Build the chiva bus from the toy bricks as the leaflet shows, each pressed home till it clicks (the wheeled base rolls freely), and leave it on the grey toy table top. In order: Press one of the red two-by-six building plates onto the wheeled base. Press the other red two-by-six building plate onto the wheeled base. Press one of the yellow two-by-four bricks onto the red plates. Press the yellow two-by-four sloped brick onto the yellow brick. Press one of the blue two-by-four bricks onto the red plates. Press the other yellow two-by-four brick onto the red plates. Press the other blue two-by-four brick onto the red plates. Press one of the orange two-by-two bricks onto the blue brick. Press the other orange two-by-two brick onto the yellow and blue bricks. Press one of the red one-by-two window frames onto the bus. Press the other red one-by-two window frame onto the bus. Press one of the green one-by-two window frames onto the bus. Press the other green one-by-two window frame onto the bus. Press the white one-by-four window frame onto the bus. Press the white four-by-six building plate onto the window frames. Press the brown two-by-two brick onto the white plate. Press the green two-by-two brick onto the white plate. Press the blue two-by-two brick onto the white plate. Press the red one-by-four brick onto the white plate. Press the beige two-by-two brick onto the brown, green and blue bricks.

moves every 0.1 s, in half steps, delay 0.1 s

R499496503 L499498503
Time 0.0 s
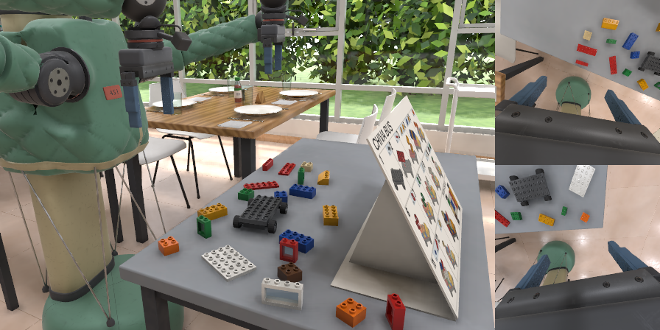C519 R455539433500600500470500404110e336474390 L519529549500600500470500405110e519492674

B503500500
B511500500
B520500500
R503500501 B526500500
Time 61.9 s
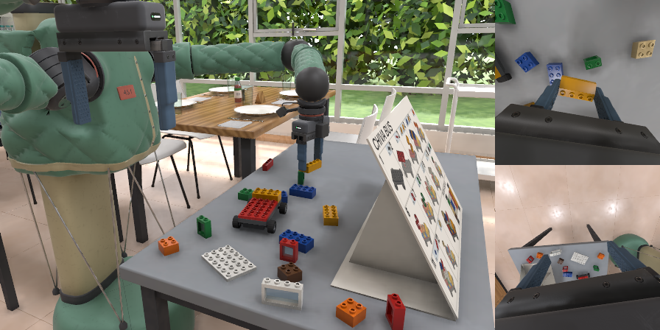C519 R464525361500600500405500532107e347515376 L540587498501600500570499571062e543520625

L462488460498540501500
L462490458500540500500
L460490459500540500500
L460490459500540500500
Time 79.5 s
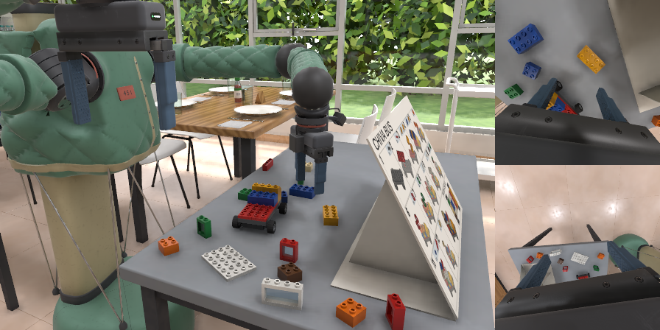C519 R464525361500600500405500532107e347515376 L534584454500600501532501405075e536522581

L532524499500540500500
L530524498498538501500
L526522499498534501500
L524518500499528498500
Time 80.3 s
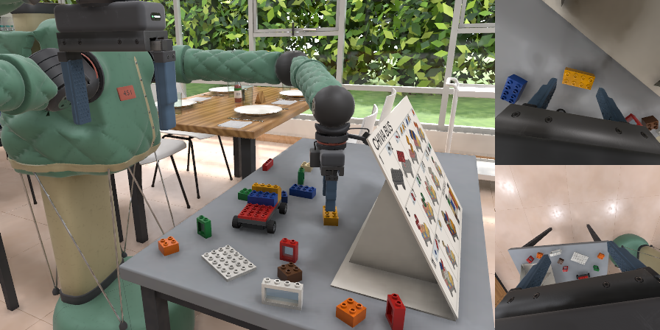C519 R464525361500600500405500532107e347515376 L545593453500600500488500401075e535528579

hold
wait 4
L501500502
L503506501
L503510501
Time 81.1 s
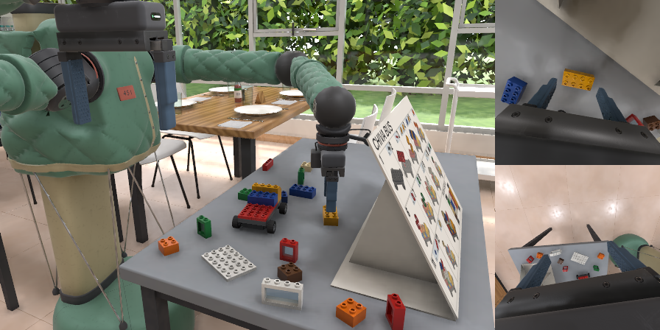C519 R464525361500600500405500532107e347515376 L545593452500600500487500401075e535528579

L501514502
L501514502
L499512503
L499506503
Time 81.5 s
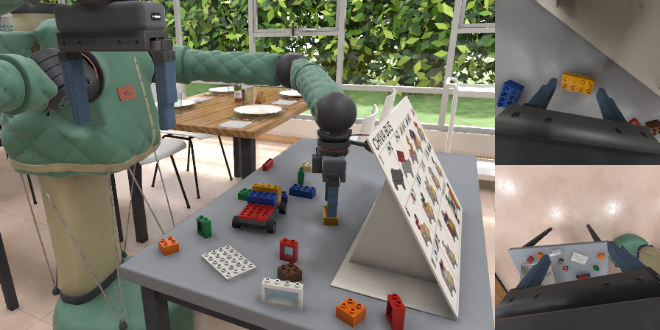C519 R464525361500600500405500532107e347515376 L546597452500600500487500401075e535530579

L499502503
hold
L499498503500500500470
hold
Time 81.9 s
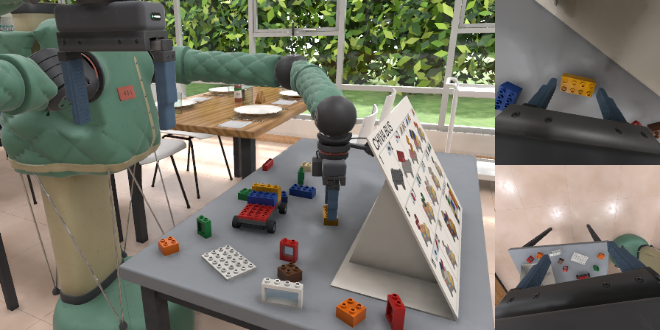C519 R464525361500600500405500532107e347515376 L546598452500600500487500401075e535530579

hold
hold
hold
hold
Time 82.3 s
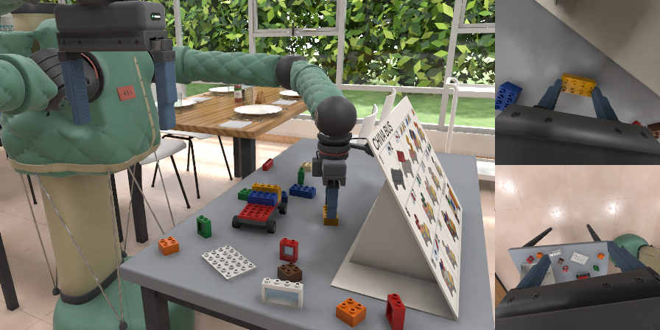C519 R464525361500600500405500532107e347515376 L546598452500600500487500401056e535530579

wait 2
L499484503
L496472502500498500500
L487466501500488500500
L478468501500478500500
L471466500500470500500
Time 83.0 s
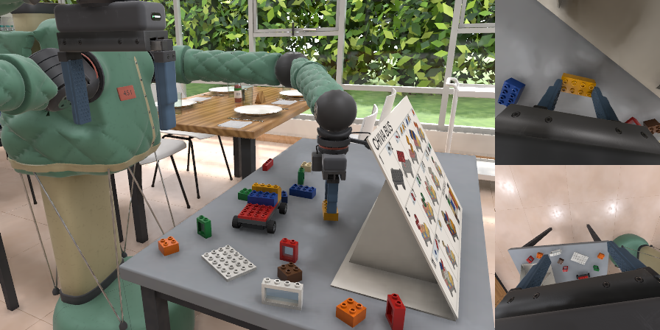C519 R464525361500600500405500532107e347515376 L545594452500600500490500401056e535528579

L469464499500468500500
L465462500500464500500
L462460499500462500500
L462460499500462500500
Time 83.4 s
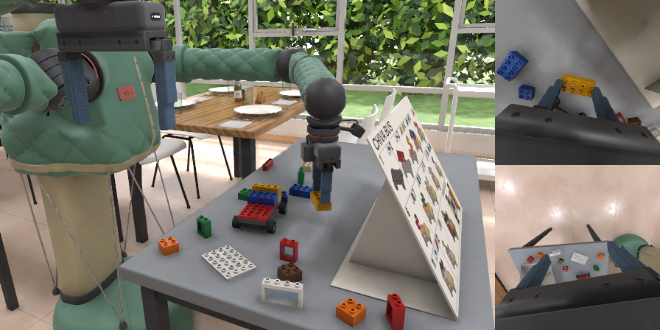C519 R464525361500600500405500532107e347515376 L539588452500600500513500401056e535525579

L462458499498460501500
L464460498498460501500
L462462499500460500500
L458466499500462500500
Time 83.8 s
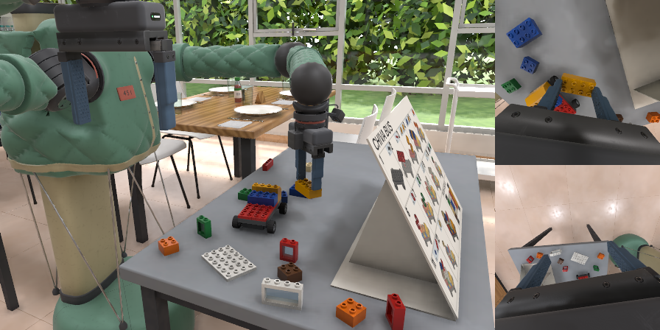C519 R464525361500600500405500532107e347515376 L532580451500600500541499409056e535520579

L458472499500462500500
L455480498500462500500
L453488499500462500500
L451498498500462500500
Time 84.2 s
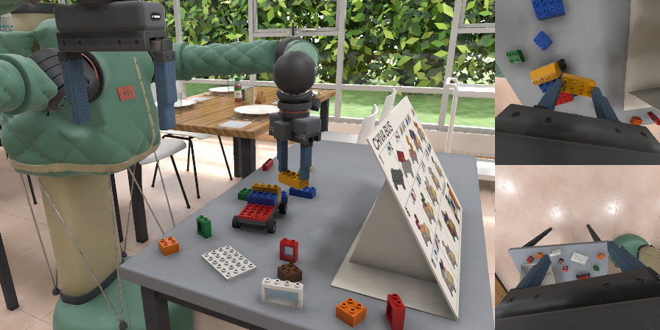C519 R464525361500600500405500532107e347515376 L523575450500600500565500424056e534517577

L449506499501460502500
L449514499501460502500
L452516500498462501500
L458514499498466501500
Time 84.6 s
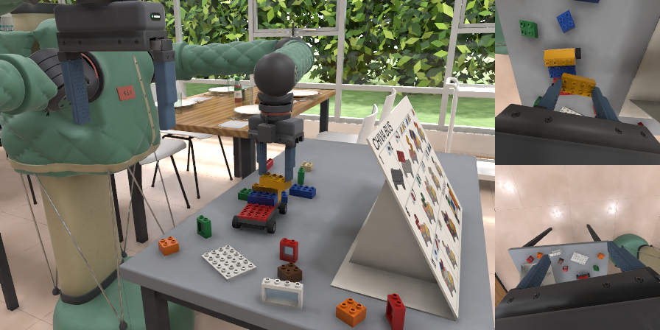C519 R464525361500600500405500532107e348515376 L513576449500600501583500445056e533517575

L467512499500472500500
L476510500500480500500e492502482
L480506500500486500500e493500484
L489500500500492500500e494506487
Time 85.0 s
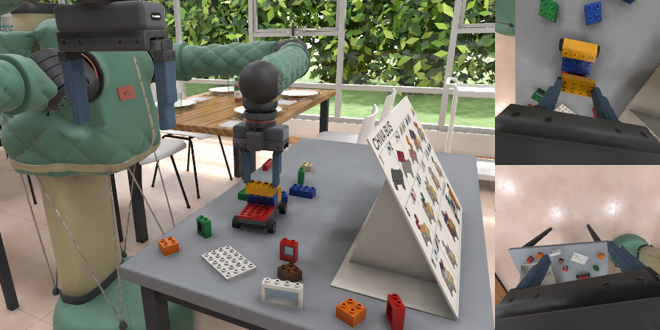C519 R464525361500600500405500532107e348515376 L506580449500600500593500463056e532518573

L495498502e495514485
Le496510491
hold
hold
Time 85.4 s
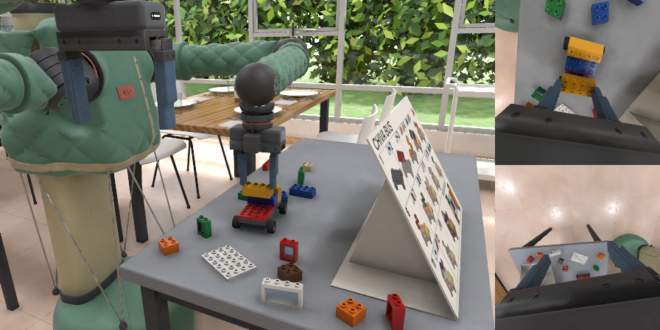C519 R464524361500600500405500532107e348515376 L505580449500600500594500467056e532517573

hold
hold
hold
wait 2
L498502501
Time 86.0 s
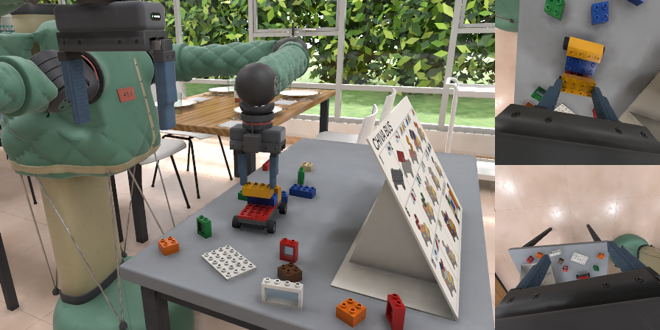C519 R464525361500600500405500532107e348516376 L505580449500600500594500466056e532517573

L496508502
L496512502499498498500
L496512502
L499510503500500500500
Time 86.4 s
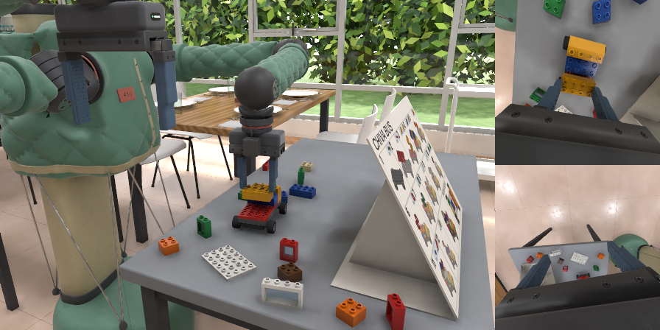C519 R464525361500600500405500532107e348516376 L505582449500600500594500467056e532518572

L499510503
L499510503
L499512503
L500510504
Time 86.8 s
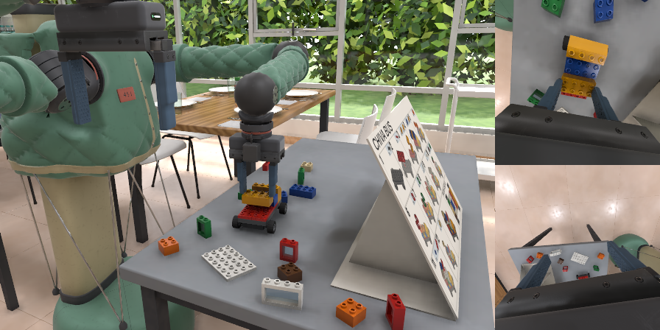C519 R464525361500600500405500532107e348516376 L504585449500600500594500467056e532520572

L500506504
L500504504
L501502502
L501500502
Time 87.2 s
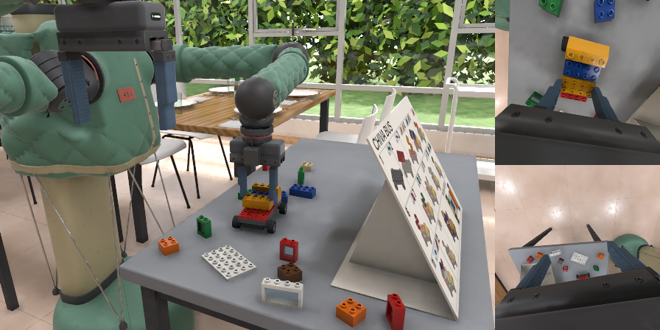C519 R464525361500600500405500532107e348516376 L505587449500600500594500467056e532521573

L501500502
L499508503
L499514503
L499522503
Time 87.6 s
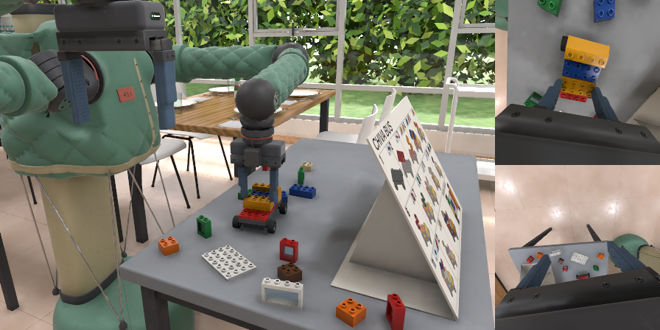C519 R464525361500600500405500532107e348516376 L505588449500600500594500467056e532521573

L499528503
L499526503
L499522503
L499518503
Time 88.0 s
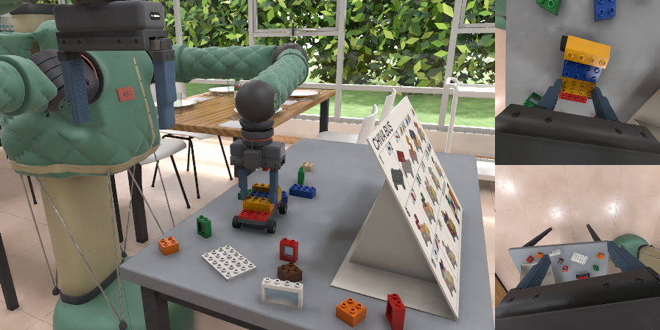C519 R464525361500600500405500532107e348516376 L505589449500600500594500467056e532522572

L499512503
L500506504
L500500504
hold
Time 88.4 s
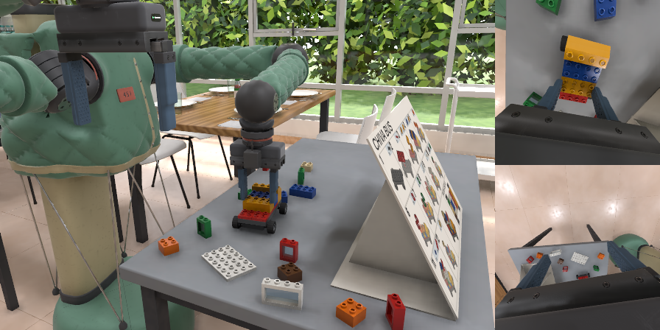C519 R464525361500600500405500532107e348516376 L505589449500600500594500467056e532522572

hold
hold
hold
hold
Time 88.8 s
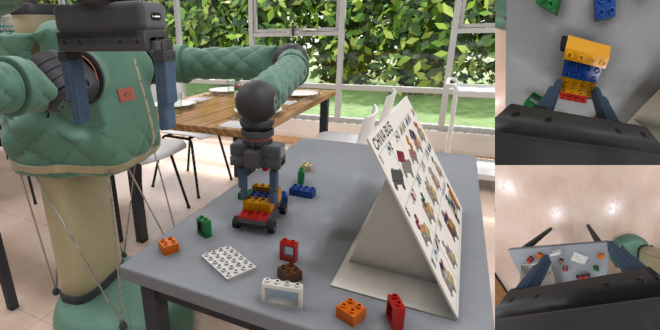C519 R464525361500600500405500532107e348516376 L505589449500600500594500467056e532522572

L499500503500500500511
hold
hold
hold
hold
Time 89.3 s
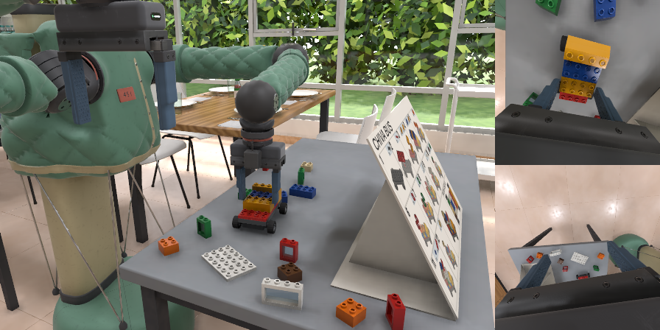C519 R464525361500600500405500532107e348516376 L505589449500600500594500467067e532522572

hold
hold
hold
L499490503
L499484503
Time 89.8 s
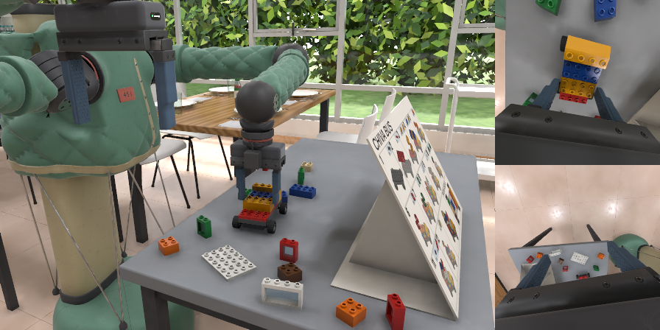C519 R464525361500600500405500532107e348516376 L505589449500600500594500467067e532522572

L499476503
L501472506500500500508
L516466526500502500500
L535466550500504500500
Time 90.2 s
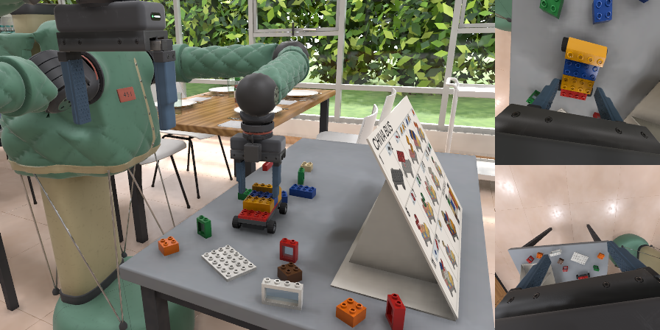C519 R464525361500600500405500532107e348516376 L505585450500600500594500467067e533520573

L550472568500506500500
L554480577500508500500
L557496580500510500500
L562510584500510500500
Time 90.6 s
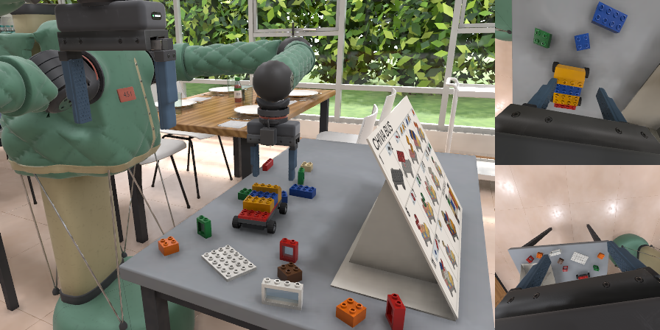C519 R464525362500600500405500532107e348516376 L516580463500600500593500462075e537517586

L560528585500508500500
L560540585500508500500
L549544570500508500500
L542540560502508499500
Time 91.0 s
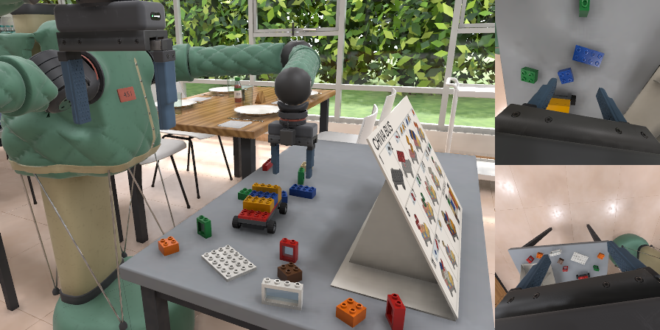C519 R464525361500600500405500532107e348516376 L528587480500600499590500456075e541521604

L529530542
L520522530500504500500
L510512517
hold
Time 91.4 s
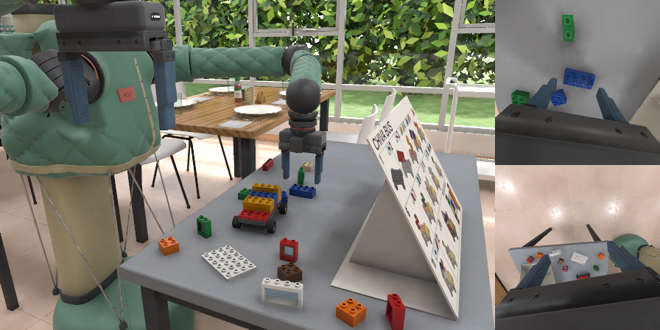C519 R464525361500600500405500532107e348516376 L534593488500600500588500453075e543524614

hold
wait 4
L501500502
L501504502
L501510502
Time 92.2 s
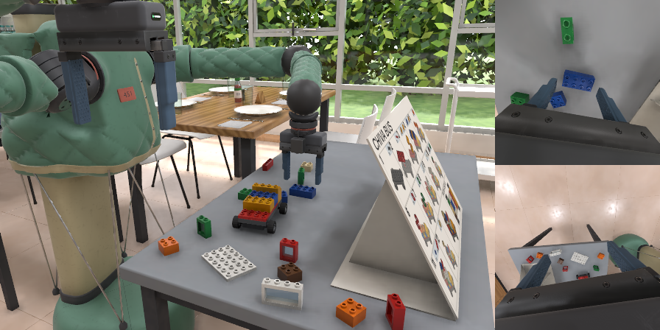C519 R464525361500600500405500532107e348516376 L534594488500600500588500453075e543525614

L501514502
L501514502
L499512503
L499508503
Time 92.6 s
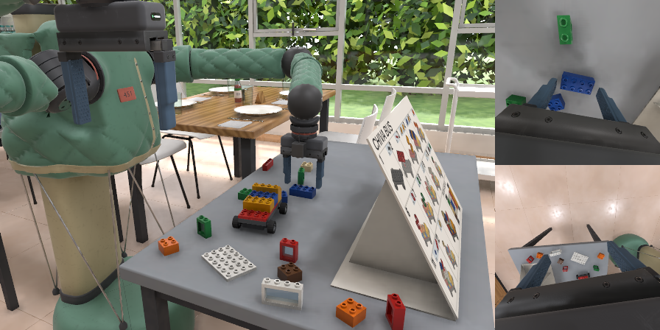C519 R464525361500600500405500532107e348516376 L535597488500600500588500453075e543527614

hold
L498498501
L498498501500500500470
hold
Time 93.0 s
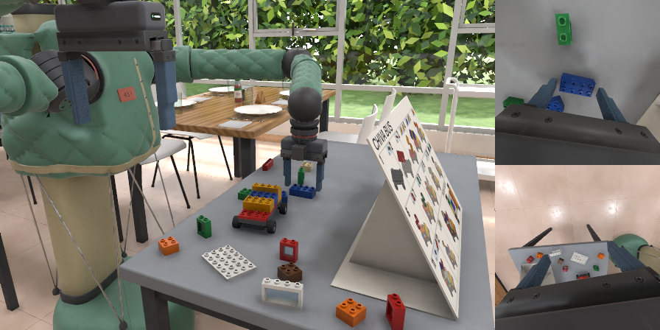C519 R464525361500600500405500532107e348516376 L535598488500600500588500453075e543527614

hold
hold
hold
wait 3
L499484503
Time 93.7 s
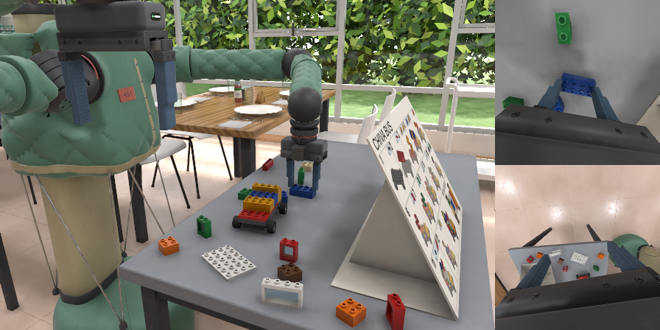C519 R464525361500600500405500532107e348516376 L535598488500600500588500453056e543528614

L496470500
Re508498499 L486452484500498500500e497476473
L475440468500496500500
L464428453500494500500
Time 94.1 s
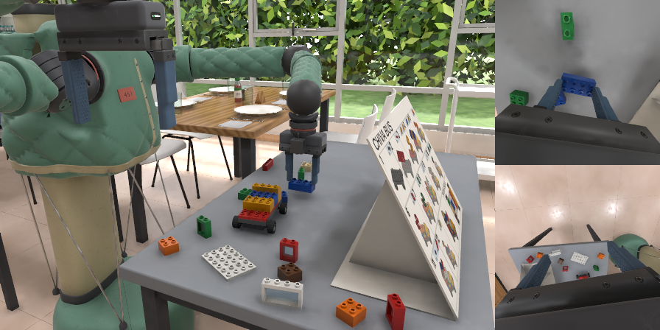C519 R464525361500600500405500532107e348516376 L533592486500600500588500453056e543525613

L459430446500492500500
L451434434500492500500
L447442425500492500500
L442460419500494500500
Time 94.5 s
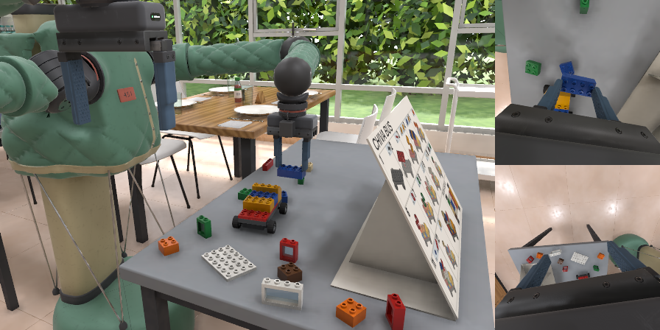C519 R464525361500600500405500532107e348516376 L524578473500600500591500458056e541517601

L439474413499494498500
L434496411499492498500
L436510415498492501500
L444518424498494501500
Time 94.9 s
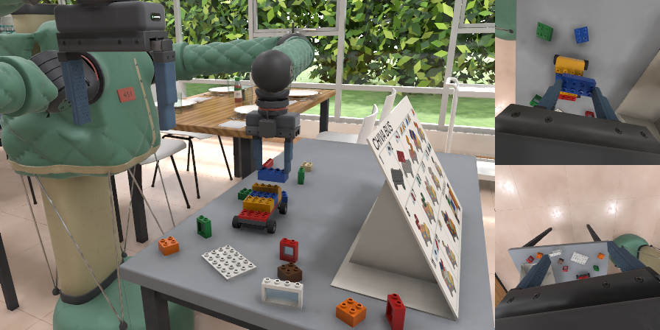C519 R464525361500600500405500532107e348516376 L512575455500600501593500463056e535514582

L454518437497494499500
L466516454
L475514469500498500500
L487506486500498500500
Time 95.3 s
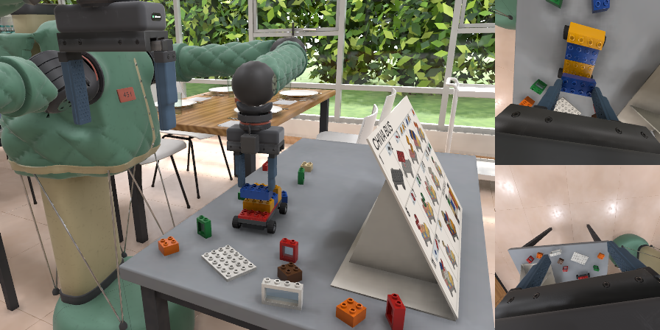C519 R464525361500600500405500532107e348516376 L503579442500600500594500466056e530517568

L494500496
hold
hold
hold
hold
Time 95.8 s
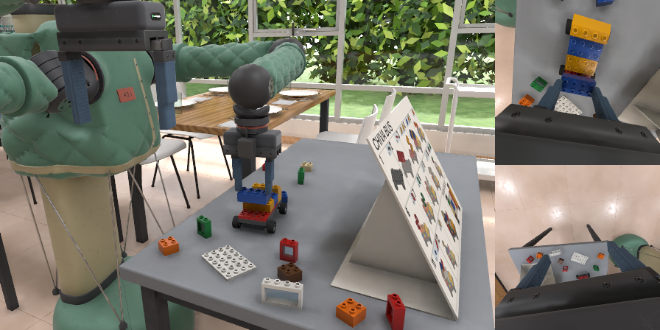C519 R464525361500600500405500532107e348516376 L502580441500600500594500467056e529517565

hold
L497502503
L496508502
L496512502
L498512501
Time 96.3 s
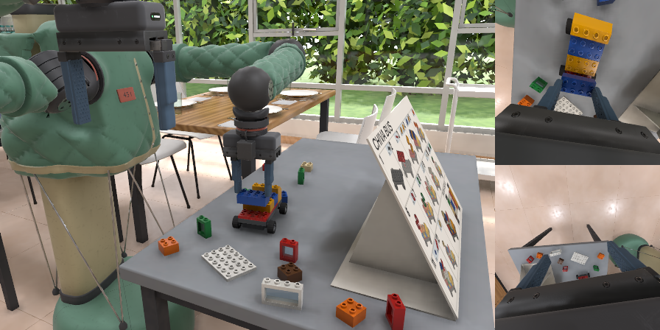C519 R464525361500600500405500532107e348516376 L502582441500600500594500467056e529518565

L499510503
L499510503
L500510504
L500512504
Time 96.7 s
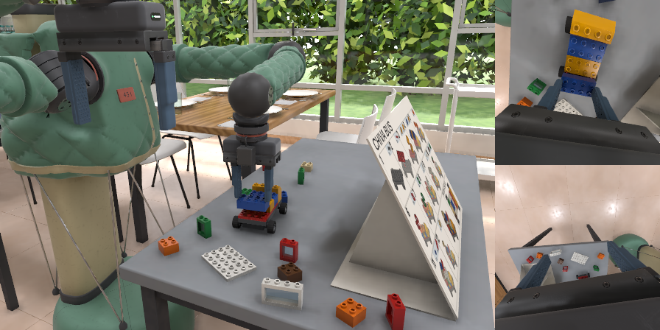C519 R464525361500600500405500532107e348516376 L502585441500600500594500467056e529520565

L500508504
L499506503
L499504503
L499504503
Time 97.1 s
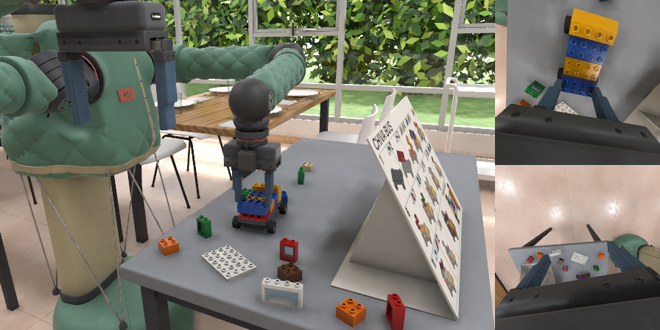C519 R464525361500600500405500532107e348516376 L502587441500600500594500467056e529521565

L501500502
L503500501
L501506502
L499516503
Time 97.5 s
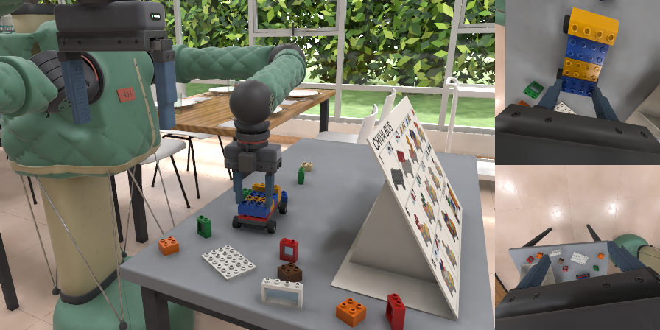C519 R464525361500600500405500532107e348516376 L502588441500600500594500467056e529522565

L499522503
L499528503
hold
hold
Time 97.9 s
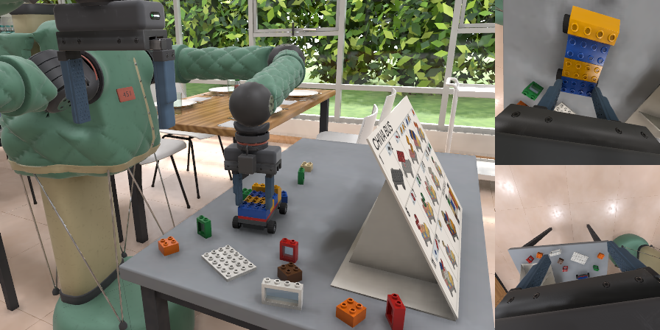C519 R464524362500600500405500532107e348516376 L502589441501600500594499467056e529522565

L499518503
L500512504
L500506504
L500500504
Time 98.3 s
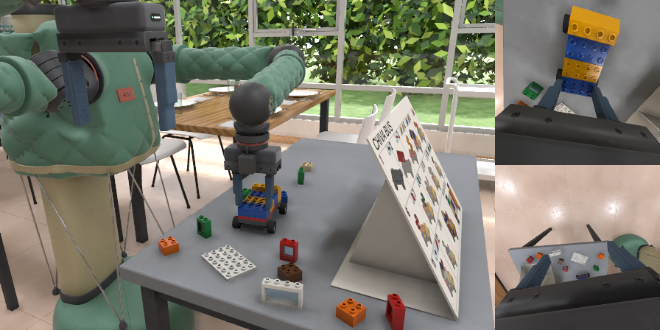C519 R464525361500600500405500532107e348516376 L502589441500600500594499467056e529522565

hold
hold
hold
hold
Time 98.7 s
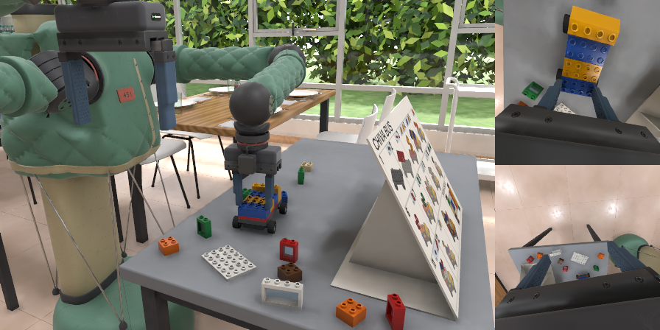C519 R464525361500600500405500532107e348516376 L502589441500600500594499467056e529522565

hold
hold
L499500503500500500511
hold
hold
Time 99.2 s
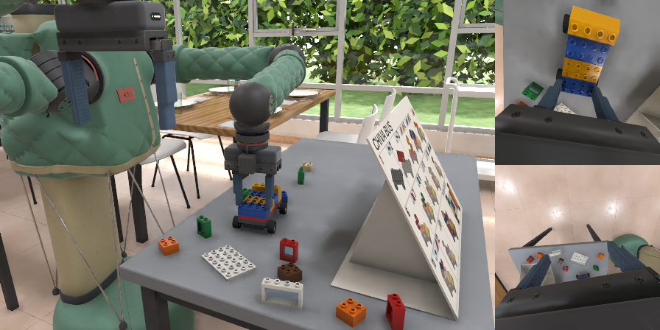C519 R464525361500600500405500532107e348516376 L502589441500600500594499467056e529522565

hold
hold
hold
R497506512499504498460 L497490503
R495520524499508498460 L499484503
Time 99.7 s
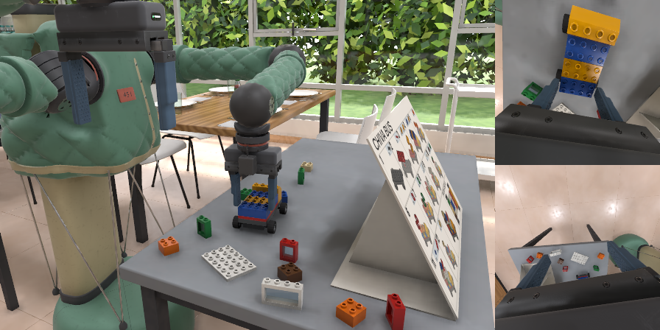C519 R464525361500600500405500532107e348516376 L502589441500600500594500467067e529522565

R495536537500512500460 L499476503
R495546548500514500460 L502474505
R495564562500518500500 L521472523
R492574569500520500500 L542474545
